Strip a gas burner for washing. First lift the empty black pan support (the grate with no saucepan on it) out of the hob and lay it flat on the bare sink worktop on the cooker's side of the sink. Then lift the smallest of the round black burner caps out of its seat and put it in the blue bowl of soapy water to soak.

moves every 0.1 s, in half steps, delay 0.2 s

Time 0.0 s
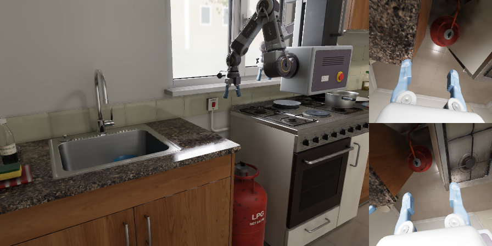C516 R613546625500600500587500550072e671468625 L559562578500600500587500550072e591458555

hold
R506506507500498500500
R513514517500494500500
R529530535500486500500
R544546552500476500500
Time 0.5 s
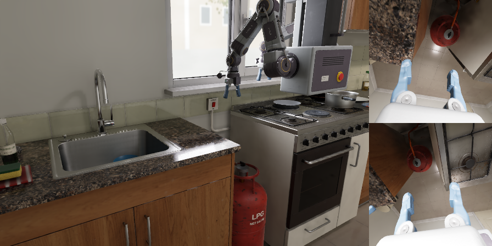C516 R613546625500600500586500550072e671468625 L559562578500600500587500550072e591458555

R555558568500466500500
R561566574500460500500
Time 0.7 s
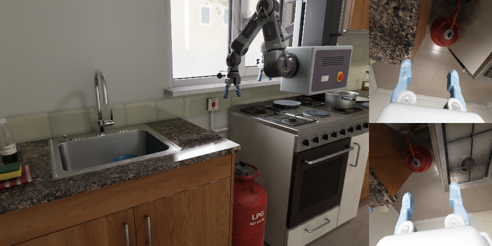C516 R615548627500600500585500552072e672469626 L559562578500600500587500550072e591458555

R563568576500456500500
R563568574500454500500
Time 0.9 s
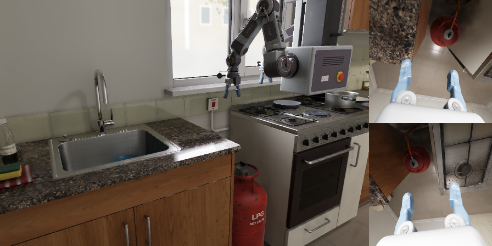C516 R619552632500600500581500559072e674470629 L559562578500600500587500550072e591458555

R560566572500452500500
R558566571502452499500
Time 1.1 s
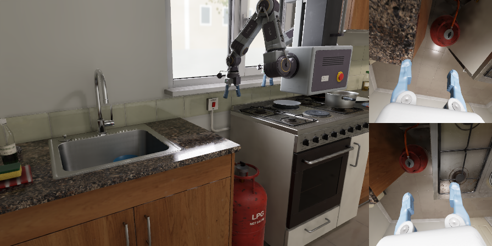C516 R624558638500600500573500568072e676471633 L559562578500600500587500550072e591458555

R558566571502452499500
R560568570502452499500
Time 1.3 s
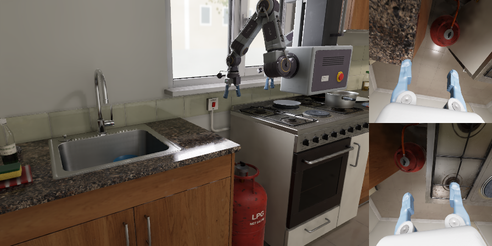C516 R629563644500600499564501577072e678472636 L559562578500600500587500550072e591458555

R560574572500452500500
R561580574500452500500
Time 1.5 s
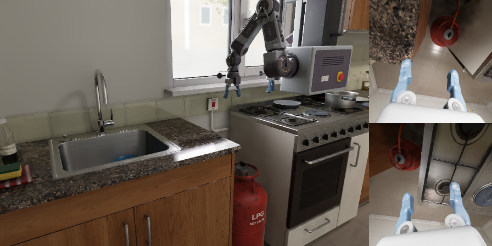C516 R632567648500600500556500583072e679474638 L559562578500600500587500550072e591458555

R557580569502458499500
R550576561502464499500
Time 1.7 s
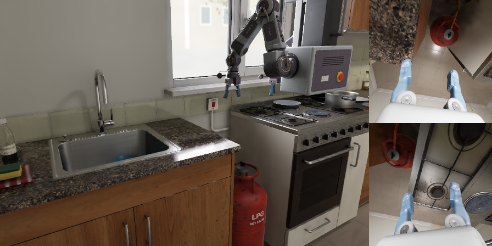C516 R638574655500600499541501591072e680477641 L559562578500600500587500550072e591458555

R538564545502474499500
R525550530
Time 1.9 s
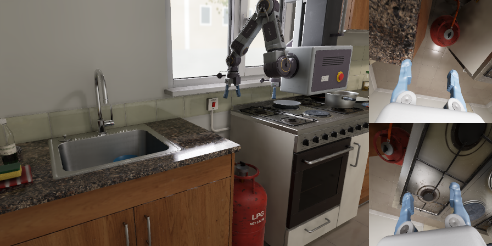C516 R643580661500600499529501596072e680480644 L559562578500600500587500550072e591458555

R514532519
R507520509
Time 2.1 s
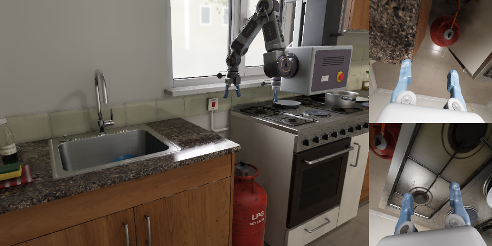C516 R646586665500600499521501598072e680484647 L559562578500600500587500550072e591458555

R504510505
hold
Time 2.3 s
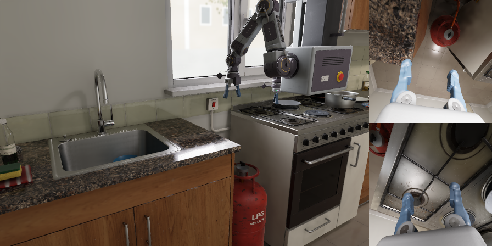C516 R648589667500600500518500598072e680486648 L559562578500600500587500550072e591458555

hold
hold
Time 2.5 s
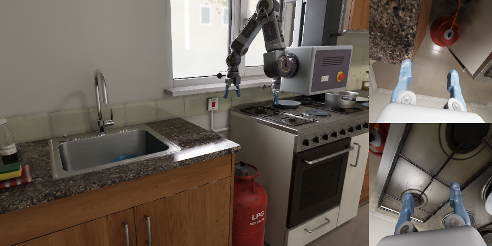C516 R648590667500600500518500598072e680487649 L559562578500600500587500550072e591458555

R501516502500498500472
R501534504
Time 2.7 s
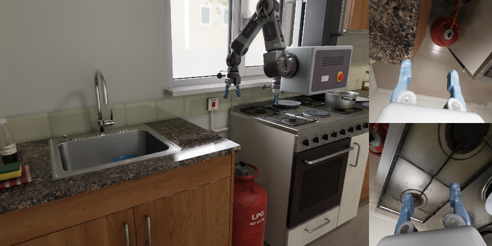C516 R648591667500600500518500598072e680487649 L559562578500600500587500550072e591458555

R503562510501498502500
R505582511e487566529
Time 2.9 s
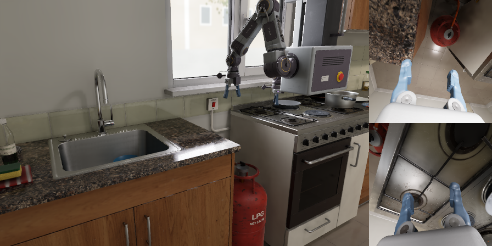C516 R648592668500600500518500598072e680487649 L559562578500600500587500550072e591458555

R505590509e487572529
R504584507
